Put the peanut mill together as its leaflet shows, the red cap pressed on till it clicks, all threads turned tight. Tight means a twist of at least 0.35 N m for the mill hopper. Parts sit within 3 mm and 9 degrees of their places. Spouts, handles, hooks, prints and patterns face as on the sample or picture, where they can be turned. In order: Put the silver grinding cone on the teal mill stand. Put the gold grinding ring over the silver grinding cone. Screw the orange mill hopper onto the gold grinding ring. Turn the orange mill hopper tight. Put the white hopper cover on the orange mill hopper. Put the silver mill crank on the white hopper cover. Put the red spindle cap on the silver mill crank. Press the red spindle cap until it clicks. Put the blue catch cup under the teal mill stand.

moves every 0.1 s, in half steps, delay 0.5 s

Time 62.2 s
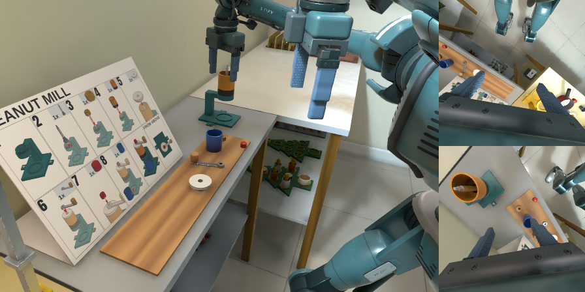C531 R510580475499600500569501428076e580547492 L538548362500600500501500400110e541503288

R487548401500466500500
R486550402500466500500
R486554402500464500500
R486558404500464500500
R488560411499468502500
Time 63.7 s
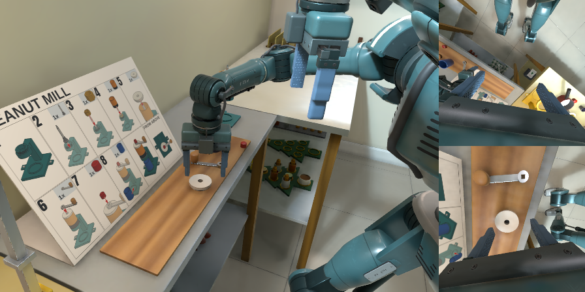C531 R500619410500600500600500501076e549566467 L538548362500600500501500400110e541503288

hold
R493512504
R484524506
R486532504e496504493
R491532502
R496520501
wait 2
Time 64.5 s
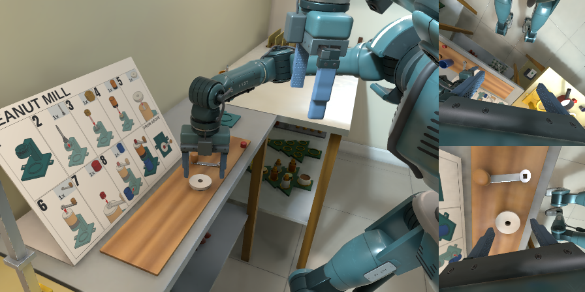C531 R499620411500600500600500501076e549566467 L538548362500600500501500400110e541503288

hold
R500500500500500500472
hold
hold
hold
hold
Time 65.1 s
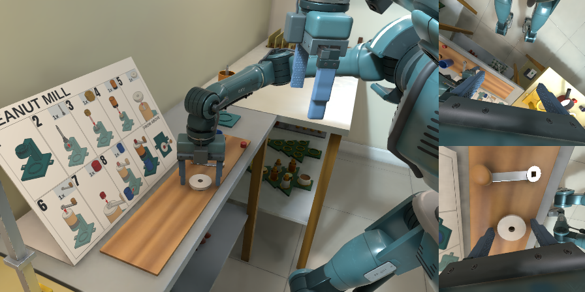C531 R497626411500600500600500501076e549567466 L538548362500600500501500400110e541503288

hold
R501494502500498500492
R501480504
R502462515500494500500
R505448535500488500500
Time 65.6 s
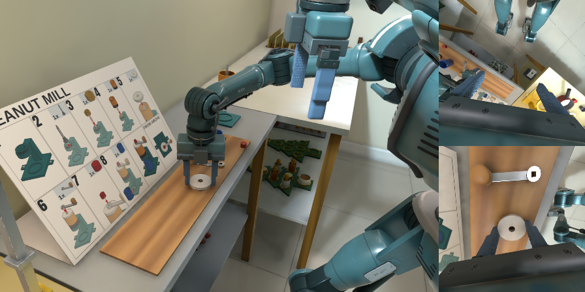C531 R497626411500600500600500501053e549567466 L538548362500600500501500400110e541503288

R510440559500484500500
R514436577500482500500
R515438587501480498500
R513440593501478498500
R515444594501478498500
R516446596500480500500
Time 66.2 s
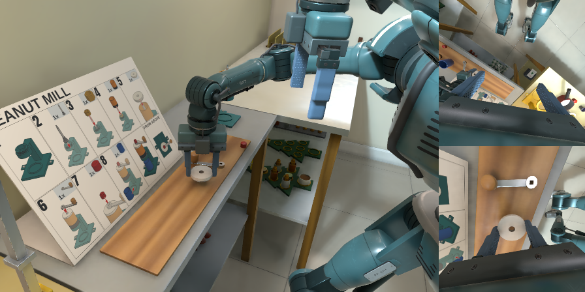C531 R498617416499600500600501508053e552562472 L538548362500600500501500400110e541503288

R516448596500480500500
R516448598500480500500
R516450598501480498500
R516450598502478499500
R516450598502478501500
